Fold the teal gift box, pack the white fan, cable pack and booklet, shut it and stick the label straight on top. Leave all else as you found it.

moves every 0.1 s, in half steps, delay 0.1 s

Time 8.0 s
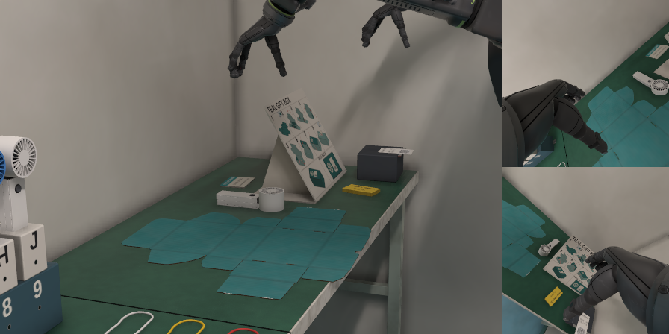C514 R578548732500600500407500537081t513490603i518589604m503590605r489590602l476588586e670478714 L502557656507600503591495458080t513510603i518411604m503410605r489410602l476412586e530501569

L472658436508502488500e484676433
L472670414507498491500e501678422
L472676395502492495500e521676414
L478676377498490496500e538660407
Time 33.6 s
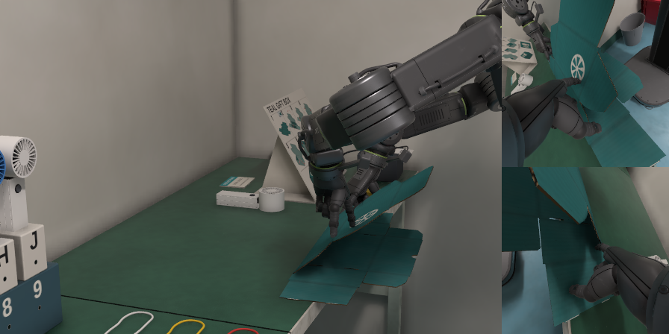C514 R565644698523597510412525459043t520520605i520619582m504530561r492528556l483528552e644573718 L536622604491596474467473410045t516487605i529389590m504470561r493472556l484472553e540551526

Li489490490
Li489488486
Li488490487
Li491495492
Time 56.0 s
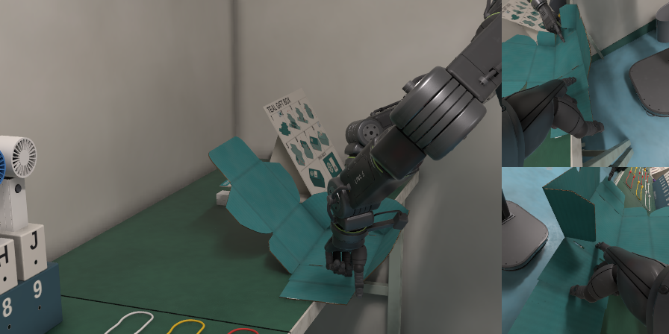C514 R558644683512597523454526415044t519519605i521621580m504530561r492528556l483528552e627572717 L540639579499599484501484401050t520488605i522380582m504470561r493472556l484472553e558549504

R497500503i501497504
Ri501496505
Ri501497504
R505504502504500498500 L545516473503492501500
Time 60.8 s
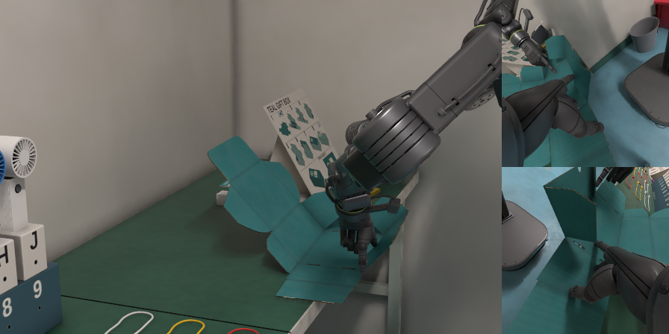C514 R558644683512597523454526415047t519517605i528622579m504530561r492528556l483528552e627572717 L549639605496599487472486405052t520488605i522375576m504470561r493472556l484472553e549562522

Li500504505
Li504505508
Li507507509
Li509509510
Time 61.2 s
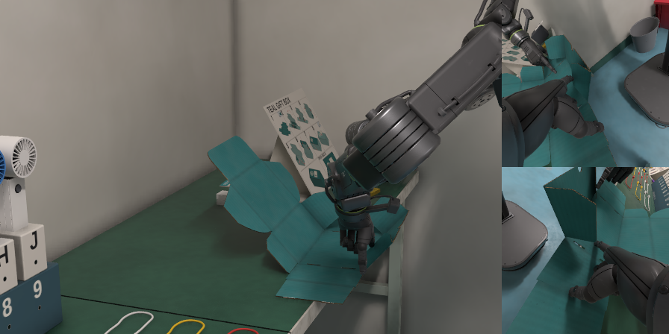C514 R558644683512597523454526415047t519517605i528622579m504530561r492528556l483528552e627572717 L549639605496599487472486405051t520488605i520377579m504470561r493472556l484472553e549562522

Li509509508
L488496498500498500500
L458488491500494500500i501500500
L427484476498490501500i494493493
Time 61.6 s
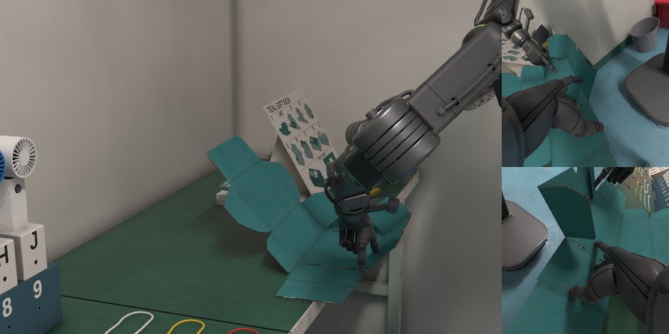C514 R558644683512597523454526415047t519517605i528622579m504530561r492528556l483528552e627572717 L548639605496599487473487405047t520488605i529386587m504470561r493472556l484472553e549562522

L406486450498488501500i492492492
L396494426500490500500i495496496
L397502410
L391506413501496502500
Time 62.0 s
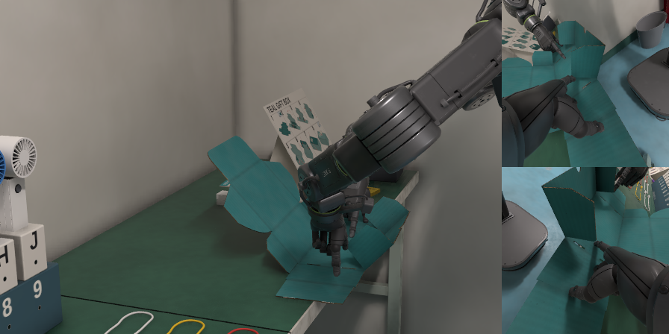C514 R558644683512597523454526415047t519517605i528622579m504530561r492528556l483528552e627572717 L533638596497599486478486403050t520488605i522379580m504470561r493472556l484472553e548558519

L382508427
L374516456
L373526489e466522566
L397528523
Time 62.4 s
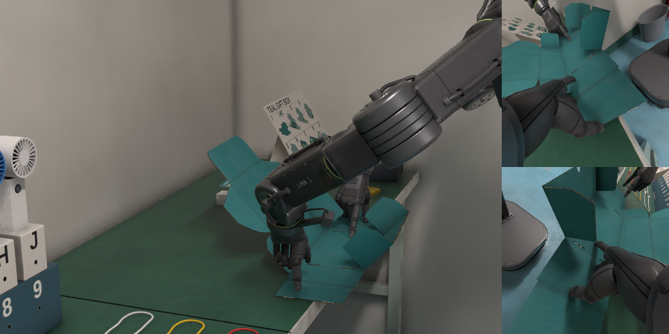C514 R558644683511597523454526415047t518517605i528622579m504530561r492528556l483528552e627572717 L514640585497599487479487403050t520488605i522379581m504470561r493472556l484472553e548556517

L444518553
L494502559
L535486538
L557476513
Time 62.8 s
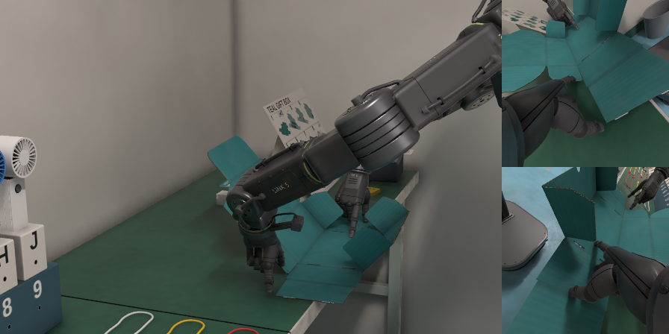C514 R558644683512597523454525415047t519517605i528622579m504530561r492528556l483528552e627572717 L506642592497599487479487403050t520488605i522379581m504470561r493472556l484472553e543559528

L570472502500498500500
L577476508500496500500
L574480524500492500500
L567482542500490500500
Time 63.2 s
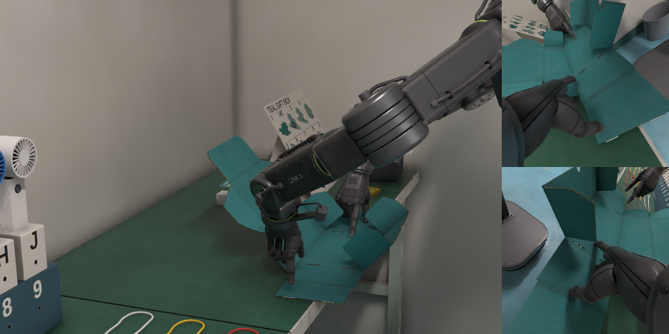C514 R558644683512597523454526415047t519517605i528622579m504530561r492528556l483528552e627572717 L516638593496599486481486403050t520488605i522379581m504470561r493472556l484472553e545557523

L555486555499488498500
L541492568501488497500
L524498575502488499500e483516544
L505504576500490500500
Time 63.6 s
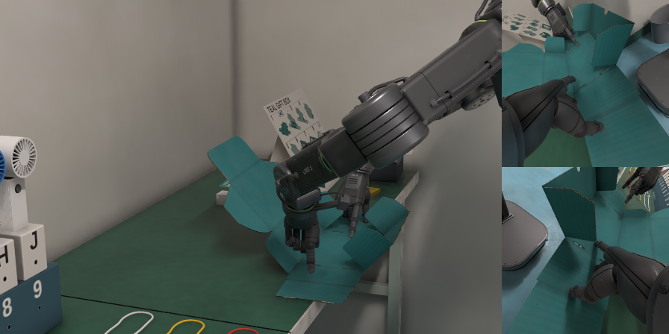C514 R558644683512597523454526415047t519517605i528622579m504530561r492528556l483528552e627572717 L524637601498599486487486402050t520488605i522379581m504470561r493472556l484472553e545557523

L487514574500490500500
L480516562500492500500
L482512540
hold
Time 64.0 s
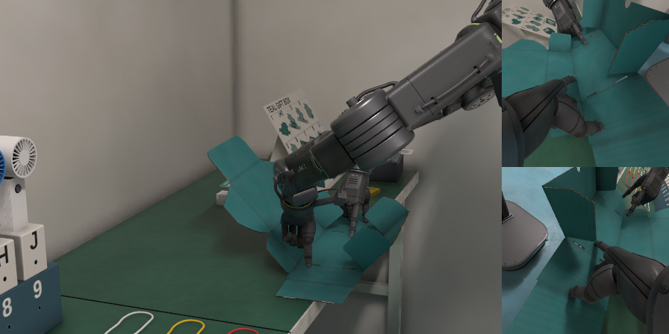C514 R558644683512597523454526415047t519517605i528622579m504530561r492528556l483528552e627572717 L522639612499599486492486401050t520488605i522379581m504470561r493472556l484472553e542560532

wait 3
L503500501
hold
hold
L504500498
hold
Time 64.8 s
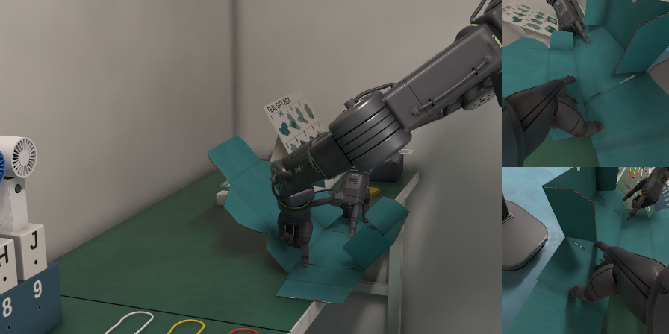C514 R558644683512597523454526415047t519517605i528622579m504530561r492528556l483528552e627572717 L521639614499599486492486401050t520488605i522379581m504470561r493472556l484472553e541561534

hold
hold
L492494464498504501500
L480488428498510501500
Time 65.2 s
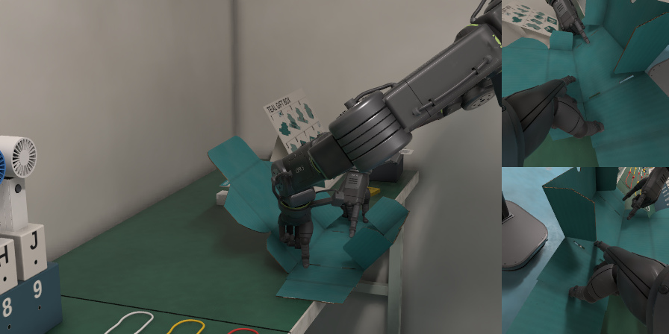C514 R558644683512597523454526415047t519517605i528622579m504530561r492528556l483528552e627572717 L522639613499599486492486401050t520488605i522379581m504470561r493472556l484472553e542561534

L470486400496514502500
L464486391496516500500
L454492391494516500500
L443498398494516500500
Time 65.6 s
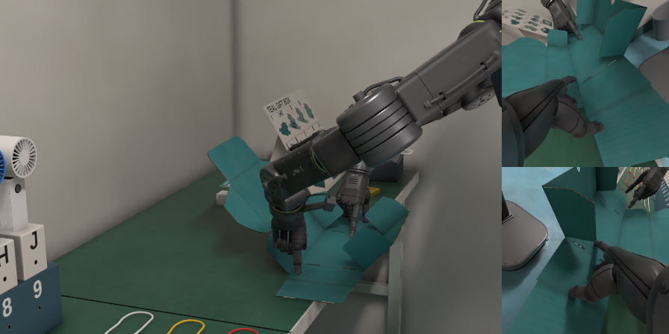C514 R558644683511597523454526415047t519517605i528622579m504530561r492528556l483528552e627572717 L517637598497599485485484402050t520488605i522379581m504470561r493472556l484472553e543557526

L434508423494512500500
L430516451494510500500
L426526483494506502500
L429528507494502502500
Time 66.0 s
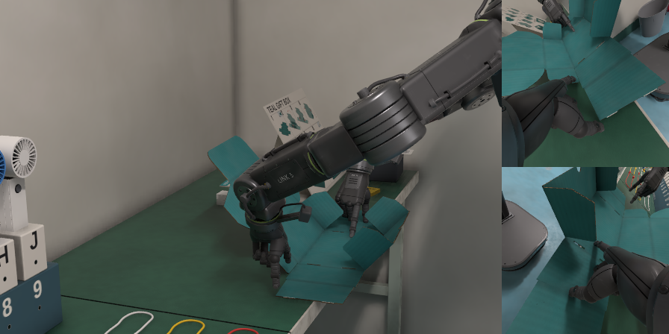C514 R558644683511597523454526415047t519517605i528622579m504530561r492528556l483528552e627572717 L506639586496598482478481404050t520488605i522379581m504470561r493472556l484472553e544556523

L456522529e477516561
L485512543
L508502553
L518494551
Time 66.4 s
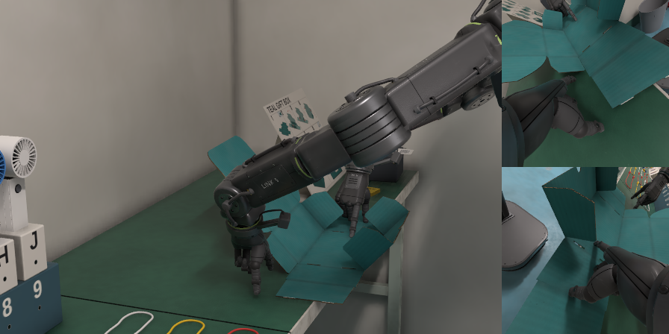C514 R558644683512597523454525415047t519517605i528622579m504530561r492528556l483528552e627572717 L499642590496598480478480405050t520488605i522379581m504470561r493472556l484472553e541559532

L534484530503500501500
L543474506506500500500
L553470493510500498500i501500500
L561470495509498496500i502500500
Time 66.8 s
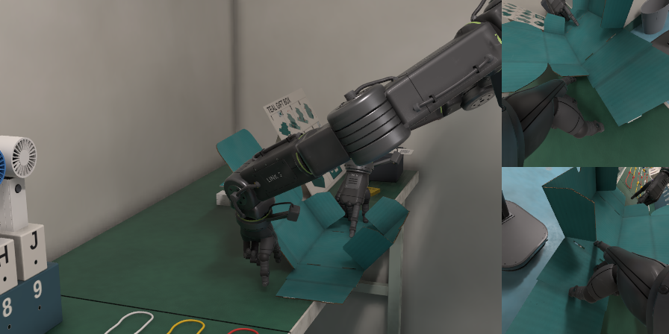C514 R558644683512597523454526415047t519517605i528622579m504530561r492528556l483528552e627572717 L504640594495598482478481404050t520488605i522380582m504470561r493472556l484472553e541558532

L563472507507496497500
L563474517506494498500i502500499
L560476530504492498500
L555480540504490498500i501498497
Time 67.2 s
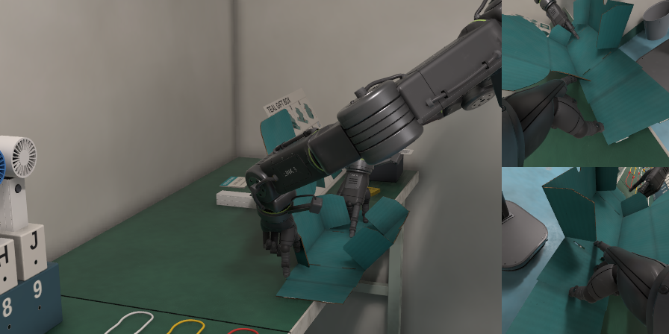C514 R558644683512597523454525415047t519517605i528622579m504530561r492528556l483528552e627572717 L514636595496599485481485403049t520488605i523381583m504470561r493472556l484472553e544556524

L545488553502490499500i500496496e492500512
L535496559502490499500i499496496
L520504565502490499500i498497497
L507512566500492500500
